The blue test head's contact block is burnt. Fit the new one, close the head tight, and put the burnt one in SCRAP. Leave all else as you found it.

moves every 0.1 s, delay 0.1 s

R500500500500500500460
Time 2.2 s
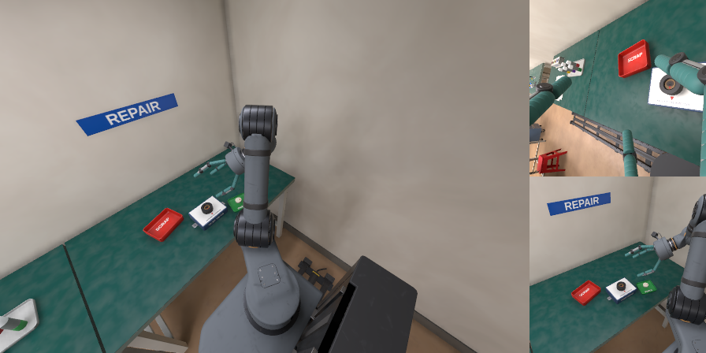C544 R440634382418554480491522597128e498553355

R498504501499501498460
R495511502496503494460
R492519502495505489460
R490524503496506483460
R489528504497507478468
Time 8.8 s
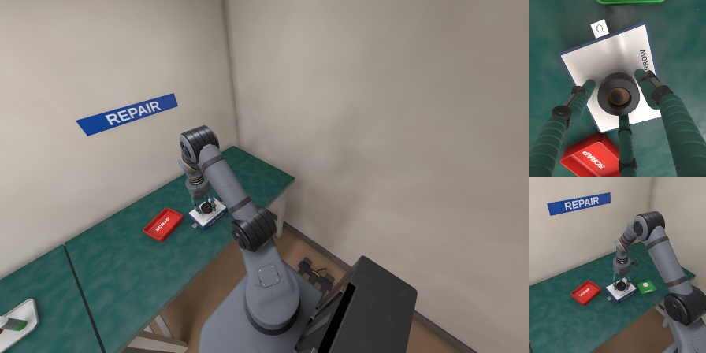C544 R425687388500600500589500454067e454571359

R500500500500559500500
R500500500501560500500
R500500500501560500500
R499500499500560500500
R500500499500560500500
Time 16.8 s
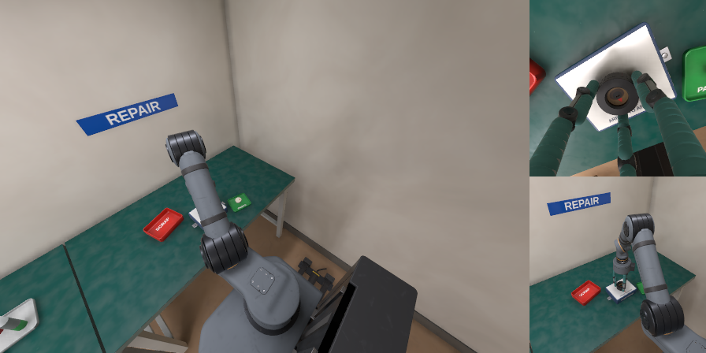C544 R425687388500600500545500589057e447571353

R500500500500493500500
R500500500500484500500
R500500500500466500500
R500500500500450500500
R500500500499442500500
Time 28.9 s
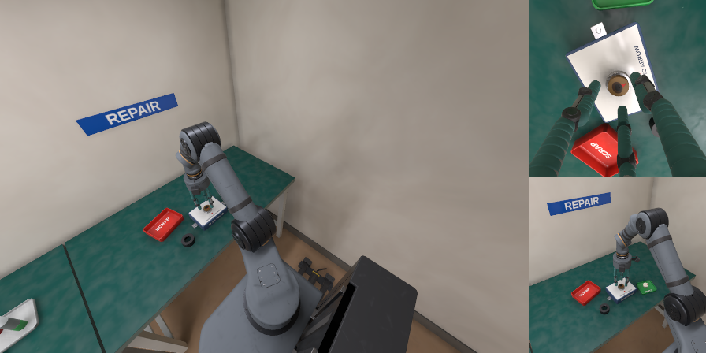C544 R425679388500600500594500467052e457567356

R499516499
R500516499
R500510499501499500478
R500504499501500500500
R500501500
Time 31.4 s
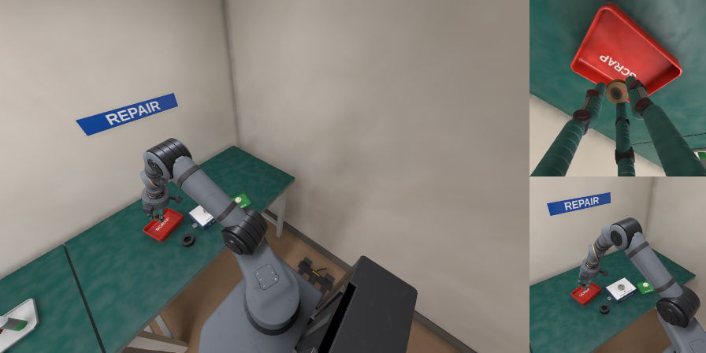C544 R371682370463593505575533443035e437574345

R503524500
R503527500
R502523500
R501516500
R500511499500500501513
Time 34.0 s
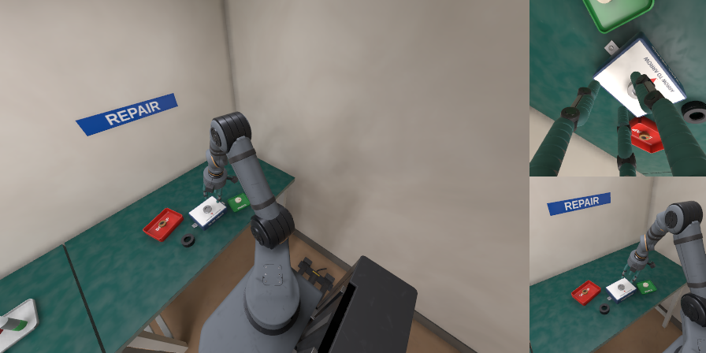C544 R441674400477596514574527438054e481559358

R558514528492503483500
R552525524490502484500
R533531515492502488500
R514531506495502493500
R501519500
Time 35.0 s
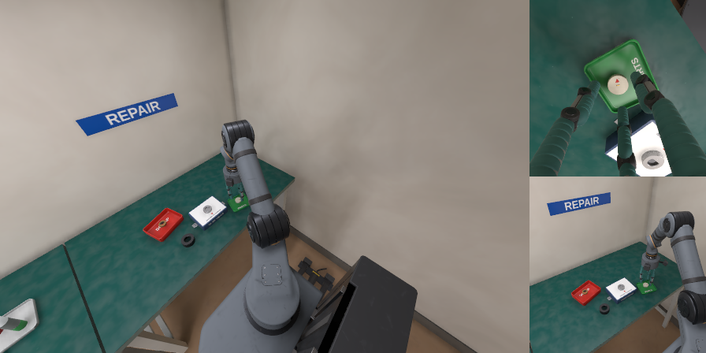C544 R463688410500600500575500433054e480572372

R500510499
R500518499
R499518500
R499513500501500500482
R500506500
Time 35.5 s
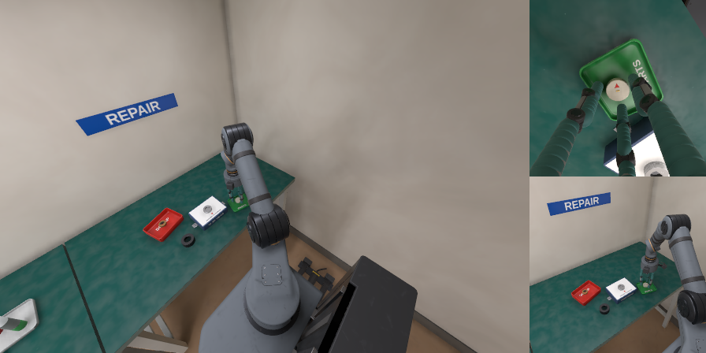C544 R462695410500600500575500433041e479576375

hold
hold
hold
hold
R500485499500504500490
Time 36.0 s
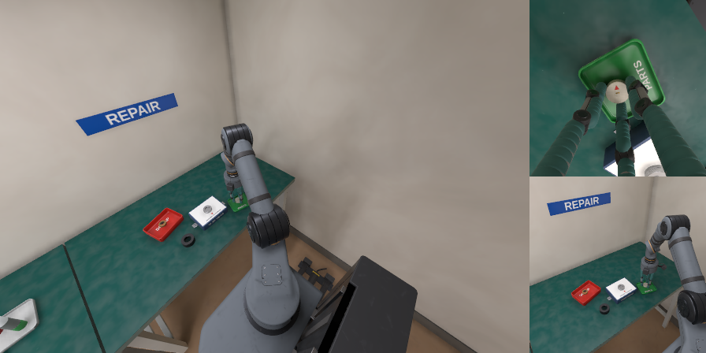C544 R462696410500600501575500433034e479577375

R497470498500509500500
R485458492499519500500
R470457485499528500500
R452470477500534499500
R440487471500536499500
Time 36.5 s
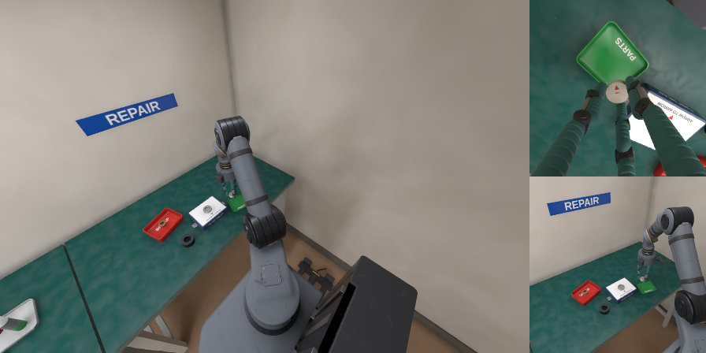C544 R451677404500600501543501410034e474565365

R436499470500536500500
R440503473500534500500
R455508478500527501500
R471512485500519501500
R486509493500510501500
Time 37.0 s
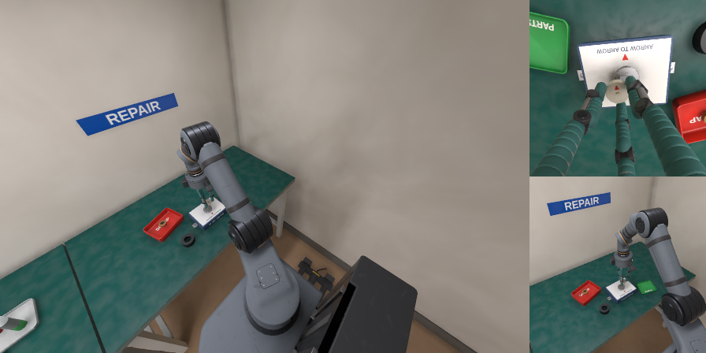C544 R424680391501600500491500400034e455568357

hold
hold
R501500500
R501501499
R504503496
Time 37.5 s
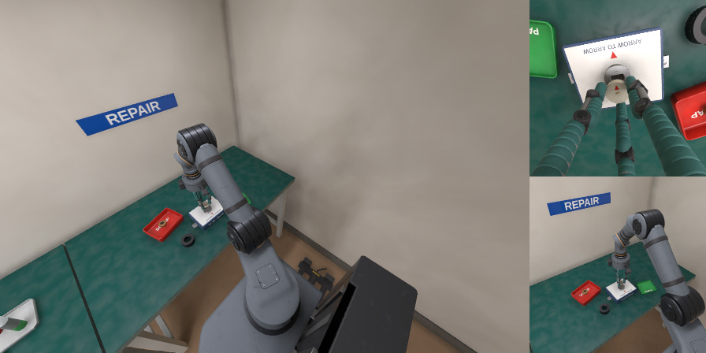C544 R423681390500600500488500401034e454568357

R507504493500501500500
R505505495
R502505498
R500505499499500500500
R500505500
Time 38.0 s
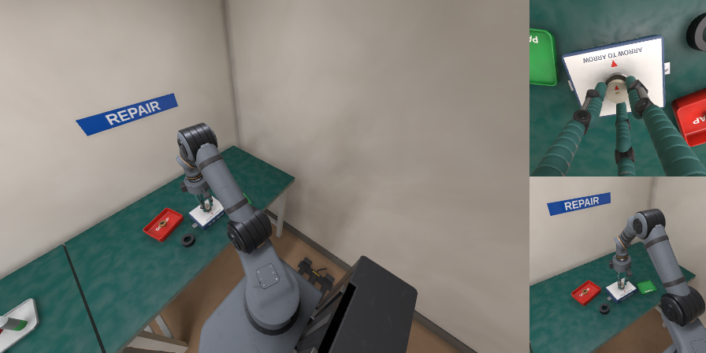C544 R425683388500600500487500401034e454568357

R500504500
R500504500
R500505500
R500505500
hold
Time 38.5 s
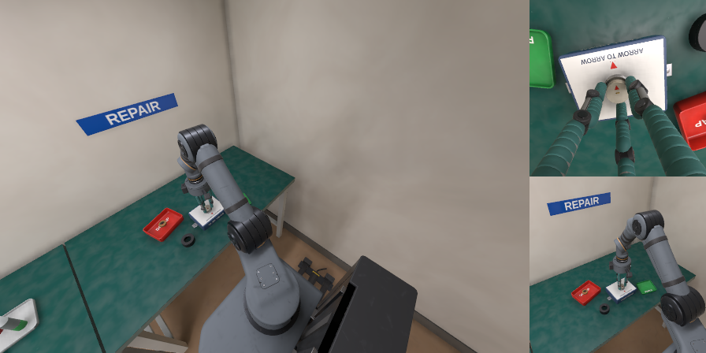C544 R425685388500600500487500401034e454569358

hold
R500500500
hold
hold
hold
R500500500500500500512
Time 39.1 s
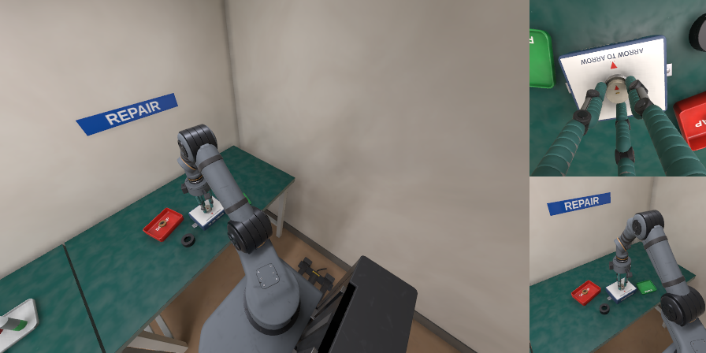C544 R425685388500600500487500401034e454569358

hold
hold
hold
R500497500500497500530
R499489499500488500500
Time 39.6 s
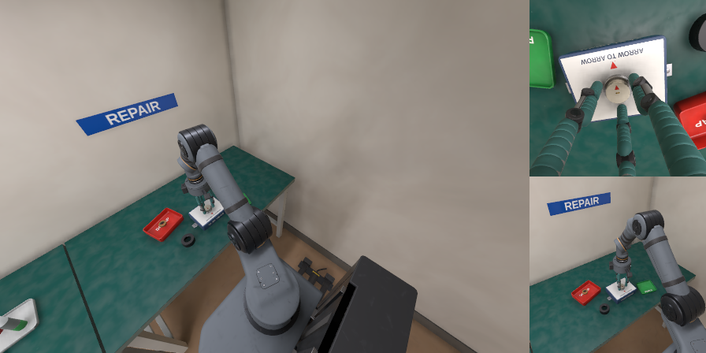C544 R425685388500600500487500401047e454569358

R497483492500477500500
R491484477500466500500
R486489463500459500500
R482495455500454500500
R481499452500451500500
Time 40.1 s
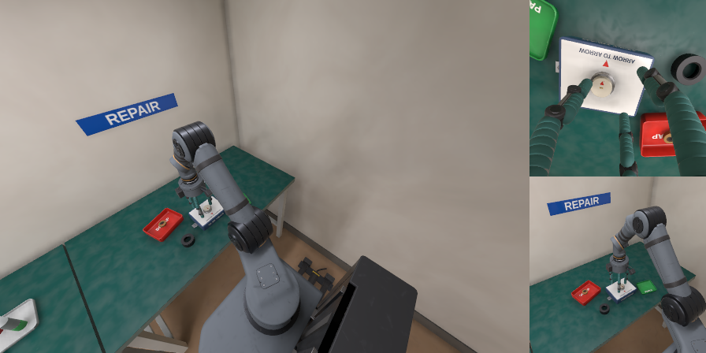C544 R421678377500600500542500409076e453563348

R481501452499450499500
R481503453499450499500
R483510457499452500500
R487517466499455500500
R492521481499458500500
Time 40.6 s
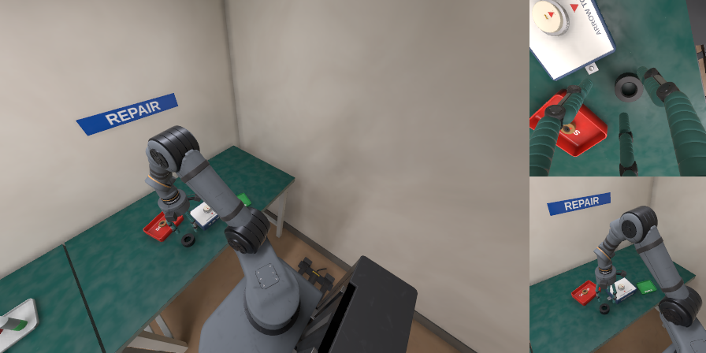C544 R412681352500600500598500479076e445562336

R497519494499467500500
R500510500499482501500
R500502500
R500499500500500500500
R500500500
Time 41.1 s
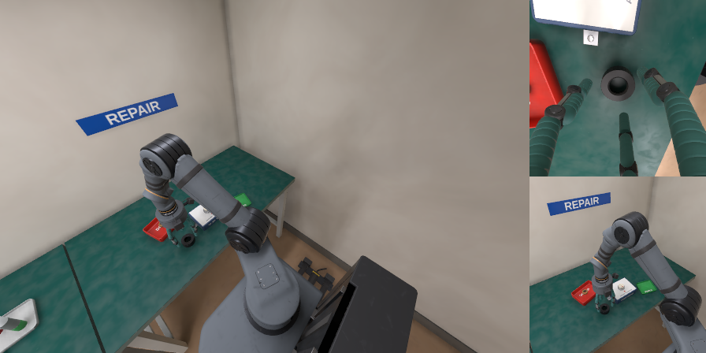C544 R410687349500600500598500518076e442565336

hold
R500504500500500500493
R500513500
R500520500
R500520500
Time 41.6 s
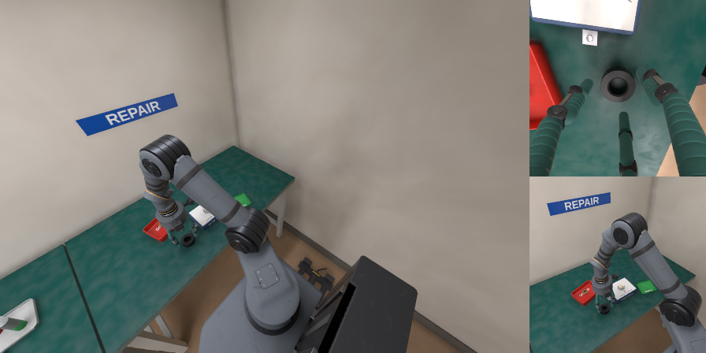C544 R410691349500600500598500518069e439568337

R500516500
R500511500
R499507500500500501479
hold
hold
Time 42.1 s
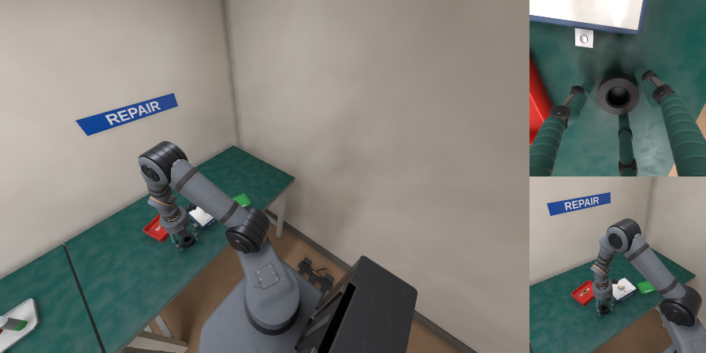C544 R410698349500600500598500518068e437572338

hold
hold
hold
hold
R500497500500501500500
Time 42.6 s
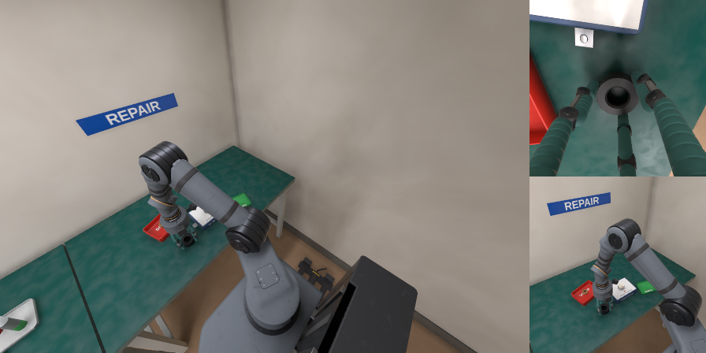C544 R410698349500600500598500518056e437572338

R500485500500503500490
R501471501500505500500
R505456509500509499500
R508450520500512499500
R514461538500513499500
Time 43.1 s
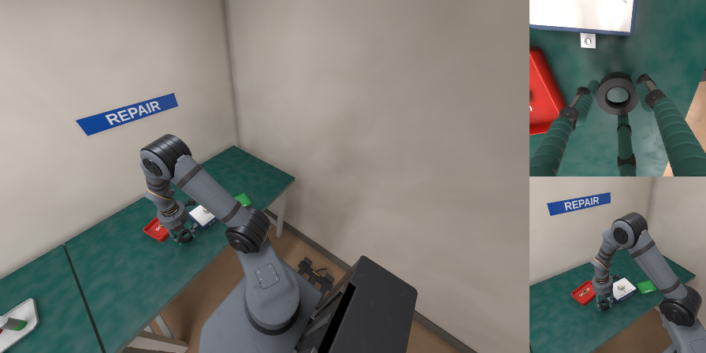C544 R411683352500600500600500508056e447561337

R519478553500514499500
R522491561499514500500
R522498560500513500500
R518500549501512500500
R512500534501511500500
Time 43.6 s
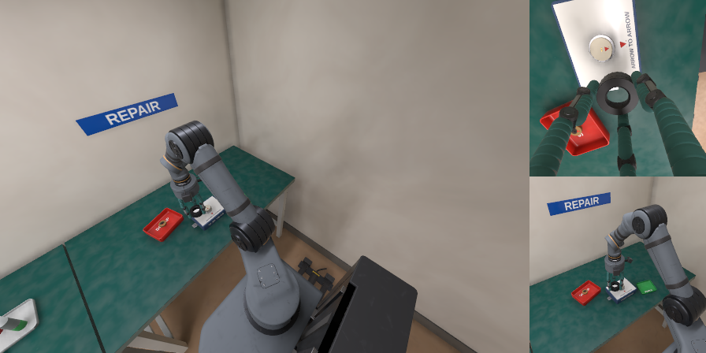C544 R421675379500600499599500483056e456564351

R506500518501507500500
R502501506
hold
hold
hold
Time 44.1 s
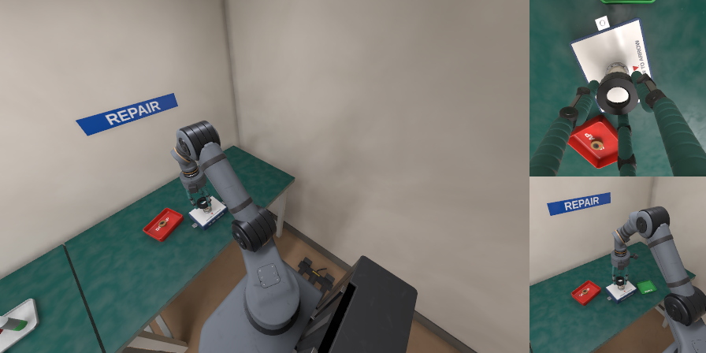C544 R423675387500600500597500475056e457565354

hold
R502504502
R504510503
R505515504
R503517503
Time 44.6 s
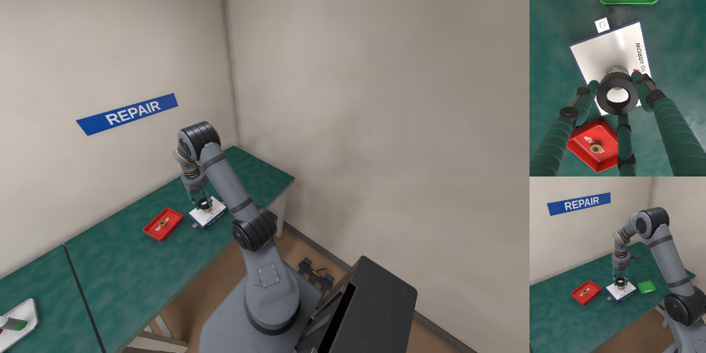C544 R425679388500600500597500475056e457567356

R501515501
R500512499
R500508500
R501506500
R500505500
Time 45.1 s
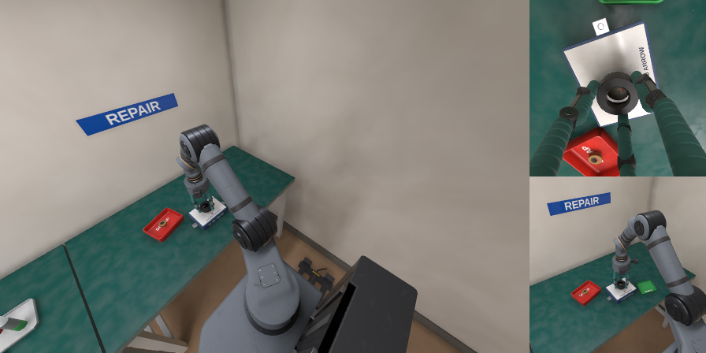C544 R425685388500600500597500475056e455570358

R500505500
R500504500
R499504500500501501500
R499502500500507500500
R499502500500516500500
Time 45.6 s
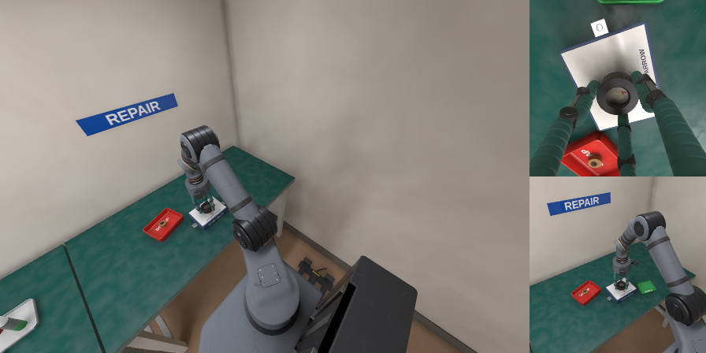C544 R425686388500600500596500471056e454571359

R499502500500533500500
R498502500500550500500
R499502500500559500500
R499502499500559500500
R499502499500560500500
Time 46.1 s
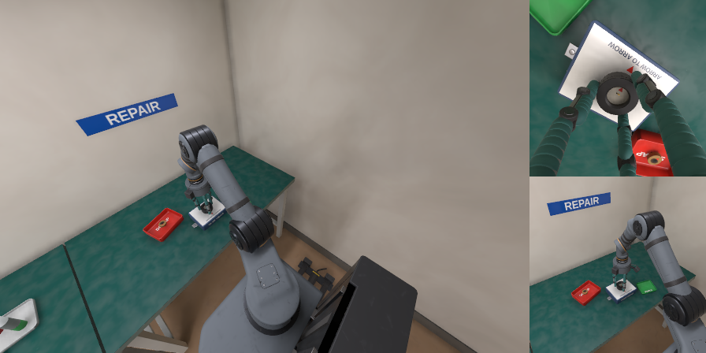C544 R425686388499600500541500409056e454570358

R499502499500560499500
R499502499500560499500
R499502499500559499500
R499502499500560499500
R499502499500559499500
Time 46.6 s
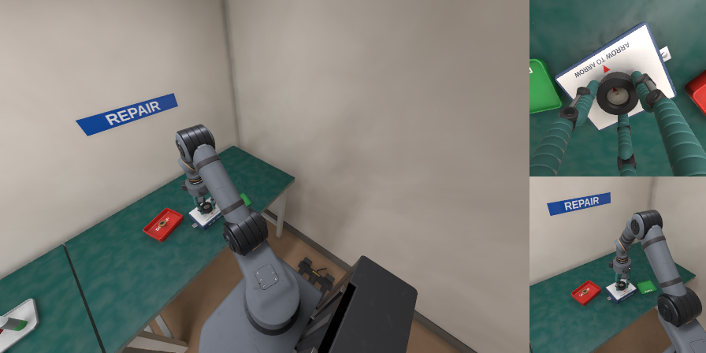C544 R425686388499600500437500422056e452569357

R498502499500560499500
R498502499500560499500
R498502499500559499500
R498502499500559500500
R498502499500560500500
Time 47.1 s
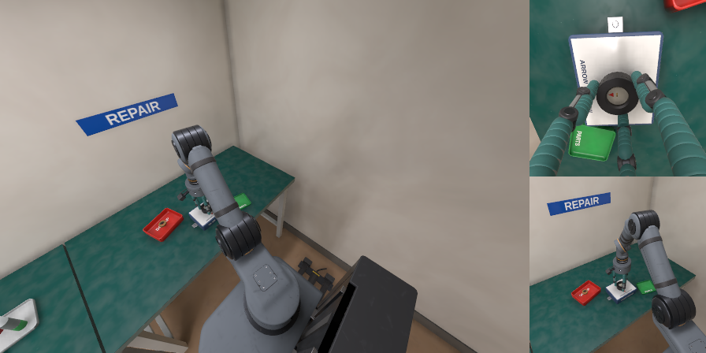C544 R425686388500600501402500520056e449569356

R498502499500560500500
R498502499500560500500
R498502499500559500500
R498502499500559500500
R498502499500559500500
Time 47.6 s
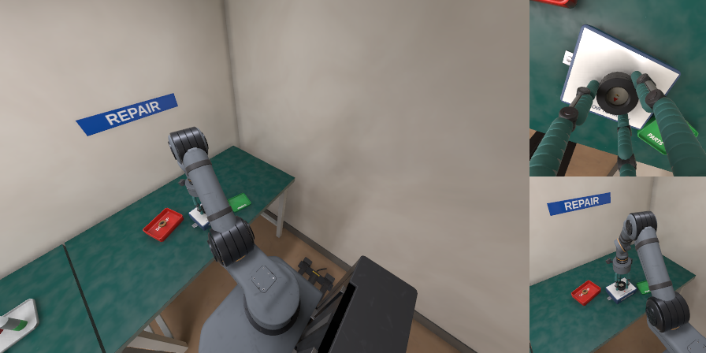C544 R425686388500600500473500596056e448570354

R498502499500559500500
R498502499500555500500
R498502499500536500500
R498502499500514500500e500500502
hold
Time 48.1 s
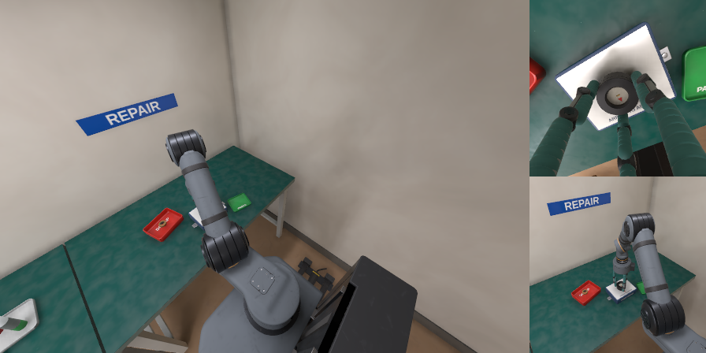C544 R425686388500600500546500589056e447570353

hold
hold
R499500500
hold
hold
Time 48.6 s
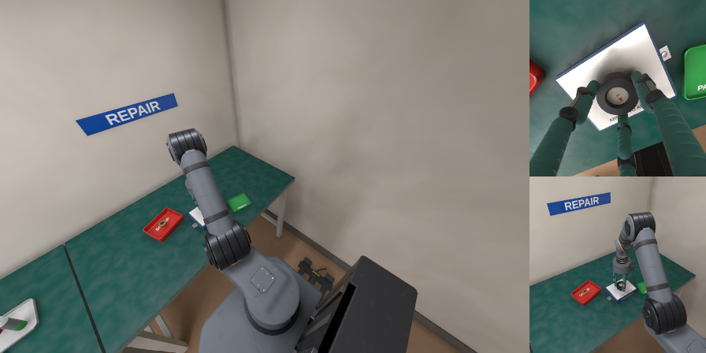C544 R425686388500600500546500589056e447570353

hold
R500500500
hold
hold
hold
R500500500500500500511
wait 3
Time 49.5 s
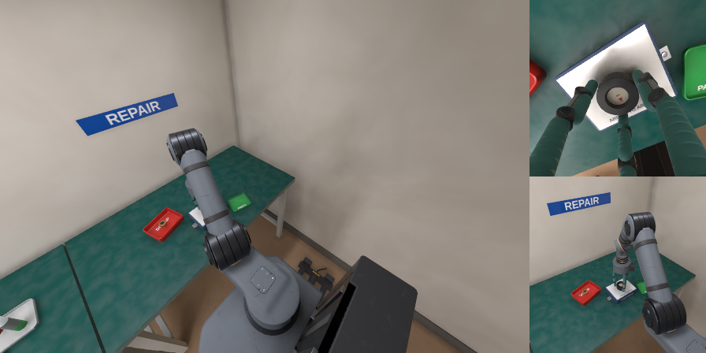C544 R425686388500600500546500589067e447570353

hold
R500500500500485500500
R500500500500460500500
R500501500500444500500
R500501500499440500500
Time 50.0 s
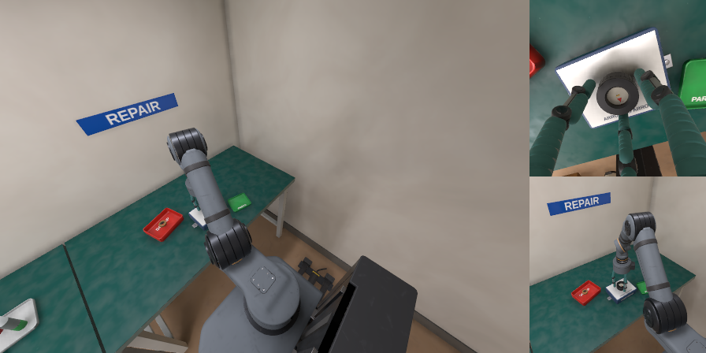C544 R425686388500600500510500600067e448569354

R500500500499440500500
R500500500500440500500
R500500499500440501500
R500500500499440501500
R500500501499440500500
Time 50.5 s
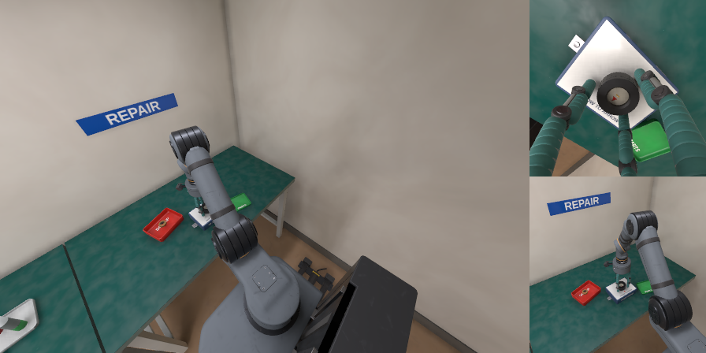C544 R425687388500600500414500552067e450569356

R500500501500440500500
R499500500500440500500
R500500500500440500500
R500500500499439500500
R500500500499440500500
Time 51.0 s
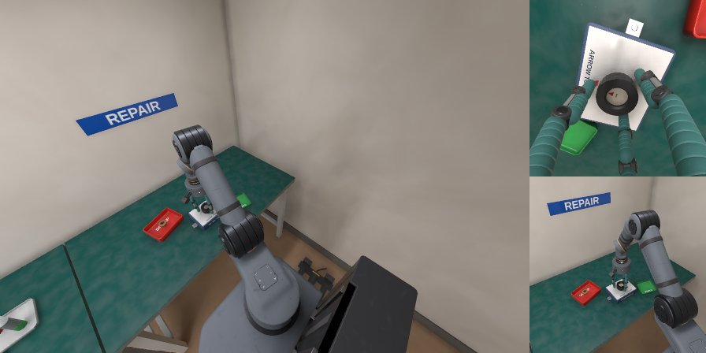C544 R425687388500600501416501446067e451569357

R500500500499439500500
R500500500499439500500
R500500500499441501500
R500500500500441501500
R500500500500440500500
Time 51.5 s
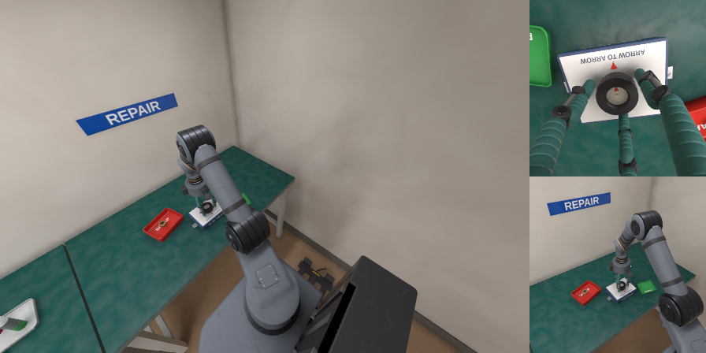C544 R425687388500600500512500401067e453570358

R500500500500439500500
R500500501499440500500
R500500501499440500481
R500500500500455500500
R500500500500479500500
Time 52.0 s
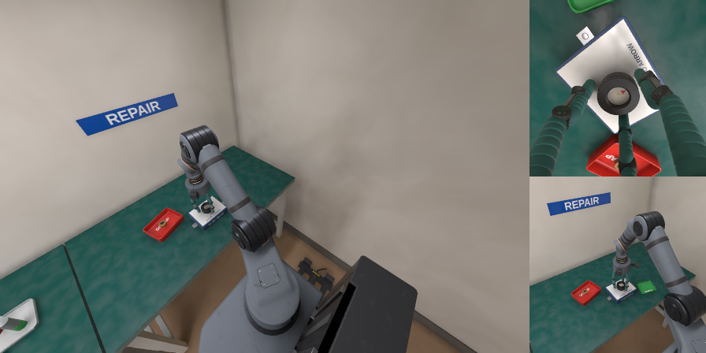C544 R425686388500600500594500466066e455571358

R500500499500495500500
hold
R499500500500505500500
R499500500500511500500
R499500500500526500500
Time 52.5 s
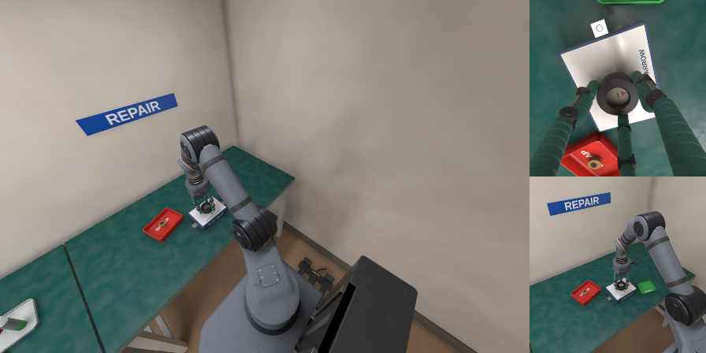C544 R425686388500600500596500471056e455571358

R499500500500544500500
R499500500501556500500
R499500500501559500500
R499500500501559500500
R499500500501559500500
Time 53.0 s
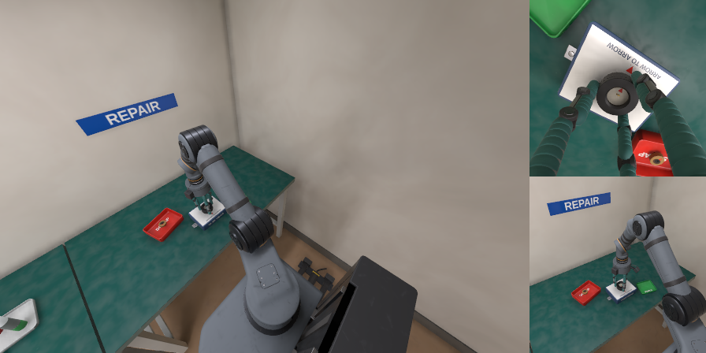C544 R425687388500600500538500408056e453570358

R499500500501559500500
R499500500501559500500
R500500500500558499500
R500500500500559499500
R500500500501559499500
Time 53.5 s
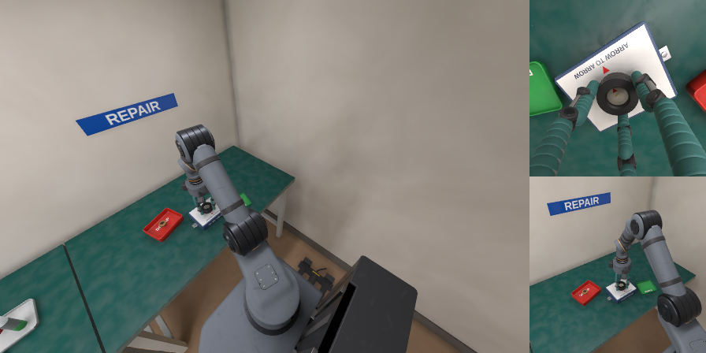C544 R425687388500600500435499424056e451569357

R500500500500558499500
R500500500500559499500
R500500500500559499500
R500500500500559499500
R500500500500559499500
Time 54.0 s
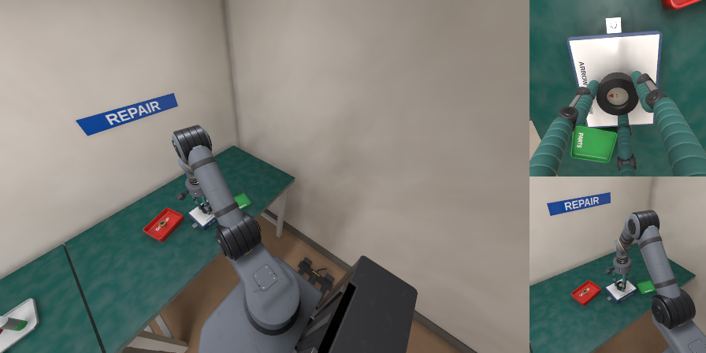C544 R425687388499600500403499523056e450569356

R500500499500558499500
R500500499500558499500
R500500499500559499500
R500500499500559499500
R500500499500559499500
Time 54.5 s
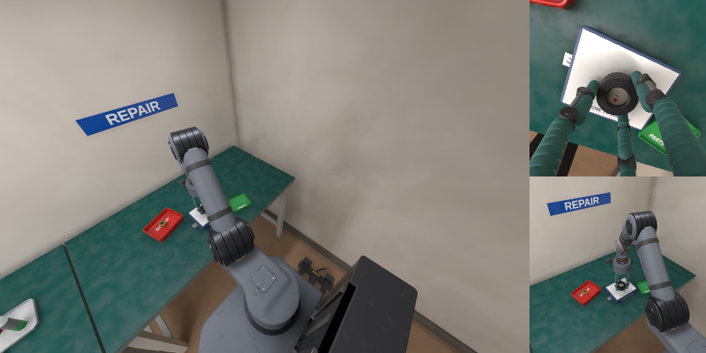C544 R425687388499600500476499597056e448570354

R500500499499558499500e498502500
R500500499499544499500
R500500499499520499511
hold
hold
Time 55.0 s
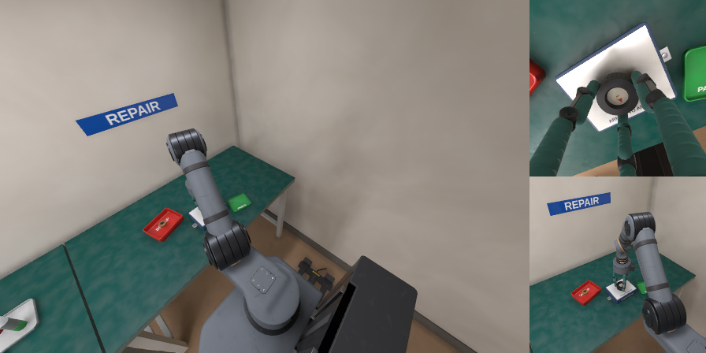C544 R425687388500600500546500589059e447570353

R500500500500500500500
hold
hold
R500500500500475500500
R500500501500450500500
